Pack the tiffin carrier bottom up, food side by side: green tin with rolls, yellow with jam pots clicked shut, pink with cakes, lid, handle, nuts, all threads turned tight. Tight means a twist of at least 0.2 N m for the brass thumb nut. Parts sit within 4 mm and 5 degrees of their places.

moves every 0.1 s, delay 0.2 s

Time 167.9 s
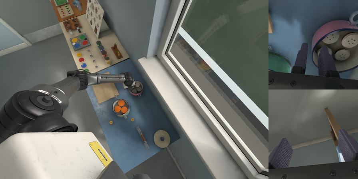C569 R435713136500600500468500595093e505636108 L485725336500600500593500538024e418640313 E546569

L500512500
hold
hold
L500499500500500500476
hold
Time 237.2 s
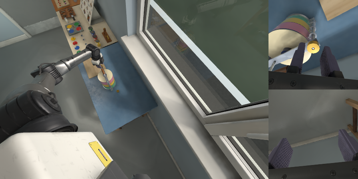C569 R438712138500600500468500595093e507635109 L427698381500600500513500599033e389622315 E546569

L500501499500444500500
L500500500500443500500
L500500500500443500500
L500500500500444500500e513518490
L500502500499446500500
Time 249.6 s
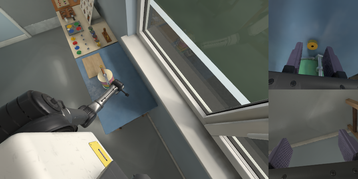C569 R438711138500600500468500595093e507635109 L462738338491599510426500432042e429658270 E546569

L496521506
L499512501
L500504500
hold
L500500500501500500460
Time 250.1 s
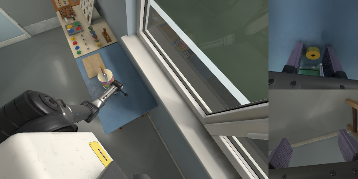C569 R438711138500600500468500595093e507635109 L459749341491599510427500432042e432658276 E546569

L500500500501500500460
L500500500500500500460
L500500500
hold
L500500500500500500464
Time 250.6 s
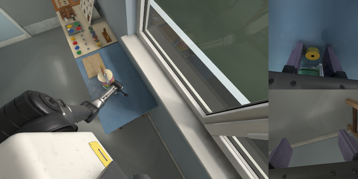C569 R438711138500600500468500595093e507635109 L459749341491599510427500432036e432658276 E546569

hold
hold
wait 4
L501483498
L503466497
L501454497500496500500
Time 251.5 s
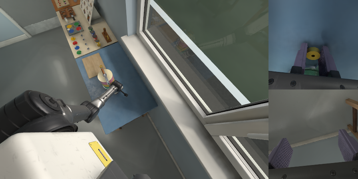C569 R438711138500600500468500595093e507635109 L460746341491599510427500432026e431658274 E546569

L500451498500493500500
L498448500500490500500
L497448501499488500500
L496448501499487500500
L496448501500487501500e499500497
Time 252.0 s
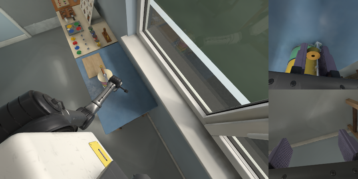C569 R437711138500600500468500595093e507635109 L459721340490599509436501423026e426659266 E546569

L495449501500487501500
L492451503499487501500
L483461506499485500500
L473474510500484500500
L468492511500486500500
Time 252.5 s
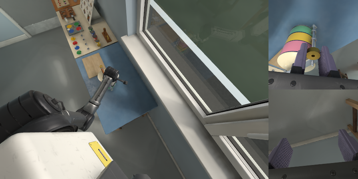C569 R438711138500600500468500595093e507635109 L455696341488599506456500410026e426659265 E546569

L472503510500490500500
L483506506500494501500
hold
hold
L500500500
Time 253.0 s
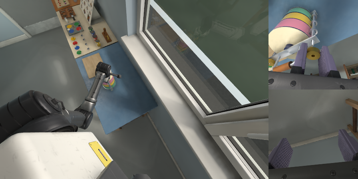C569 R438711138500600500468500595093e507635109 L444695345487599504471500404026e424658266 E546569

L500501500
L500506500
L500511501
L500512500
L500510500
L500506500
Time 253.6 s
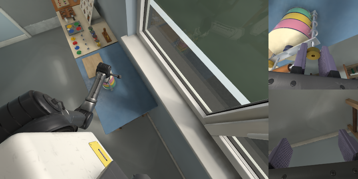C569 R438711138500600500468500595093e507635109 L444698345486599504471500404026e424658266 E546569

hold
hold
L500500500
L500500500500500500506
L500502500
L500503500500500500510
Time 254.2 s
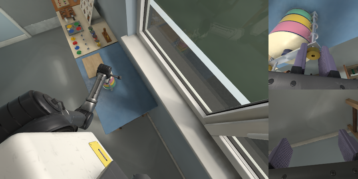C569 R438711138500600500468500595093e507635109 L444700345486599504471500404026e425659266 E546569

L500503500500500500507
hold
hold
L500499500500500499500
L500500500499500495500
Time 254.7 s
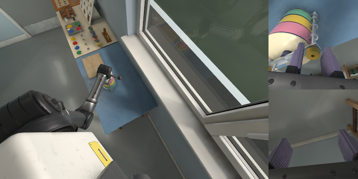C569 R438711138500600500468500595093e507635109 L444701345486599504471500404033e425659266 E546569

L499501500497500491500
L499501500497500491500e495499502
L500500501498500492500
hold
L500501500
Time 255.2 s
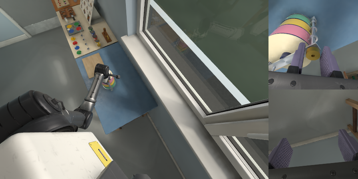C569 R437711138500600500468500595093e507635109 L444702346499600501471500404033e424658266 E546569

hold
L500500500500500500496
hold
hold
hold
L500500500500500500496
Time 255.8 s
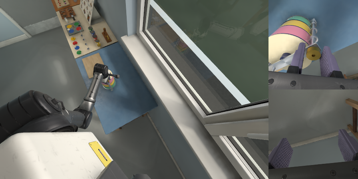C569 R438711138500600500468500595093e507635109 L444702346500600501471501404030e424658266 E546569

hold
L500500500500500500496
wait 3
L500500500500512500500
L500500500500533500500
L500500500500549500500
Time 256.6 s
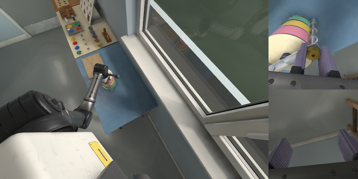C569 R438711138500600500468500595093e507635109 L444702346500600501470501405026e424658266 E546569

L500500500499554500500
L500500500499555500500
L500500500500554500500
L500500500500554500500
L500500500500555500500
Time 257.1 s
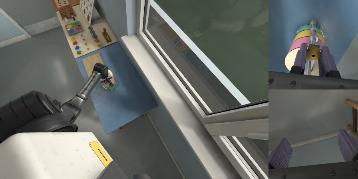C569 R437711138500600500468500595093e507635109 L444702346500600500404500471026e404652274 E546569

L500500500500555500500
L500500500500554500500
L500500500500554500500
L499500500500555500500
L499500500500555500500
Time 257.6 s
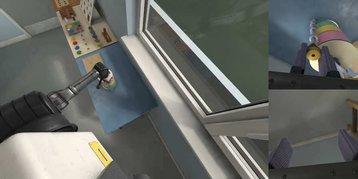C569 R438711138500600500468500595093e507635109 L444702346500600500423500563026e389641287 E546569

L499500500500554500500
L499500500500554500500
L499500500500554500500
L499500500500555500500
L499500500500555500500
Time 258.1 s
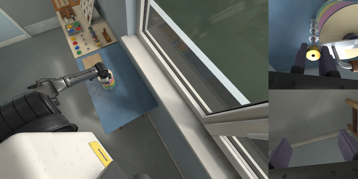C569 R438712138500600500468500595093e507635109 L444702345500600500510500600026e382628300 E546569

L499500500501555500500e498481519
L499500500501555500500
L500500501500554500500
L500500501500554500500
L500500501501555500500
